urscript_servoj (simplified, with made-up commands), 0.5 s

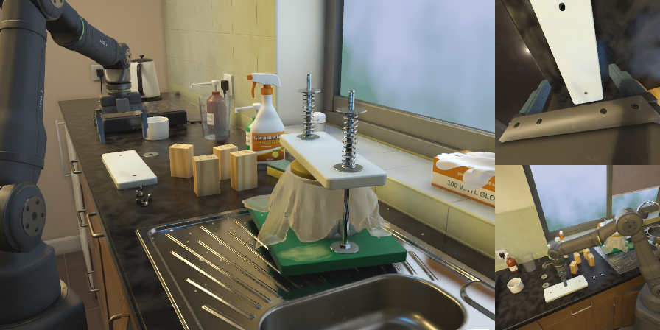R joints -29 32 75 0 72 -31, 523 273 111, 0 0 -100, 87 -50 0, 110. Camera -342 -794 437, 77 56 -30, 58 -81 -2
servoj([-0.4981, 0.5663, 1.3162, -0.0025, 1.2555, -0.5467])
rq_move(0)

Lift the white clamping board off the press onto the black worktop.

servoj([-0.4980, 0.5594, 1.3056, -0.0026, 1.2751, -0.5468])
